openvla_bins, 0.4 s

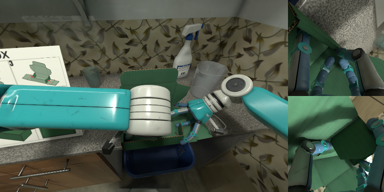R 118 102 405, -70 56 43, -70 -45 -55, 77, tips 0 -18 123, 70 0 121, 0 73 124, -65 0 122. L -62 76 366, -33 24 91, -94 4 -35, 10, tips 0 10 123, 67 0 127, 0 -13 123, -17 0 123. Base. Head 0 45. Camera 383, 0 -71 -71

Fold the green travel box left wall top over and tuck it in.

128 128 128 128 128 128 169 128 128 128 128 128 128 128 128 128 128 128 128 128 131 133 128 128 128 19 128 127 129 128 128 128 128 128 128 128 128 128 128 128 128 128 128
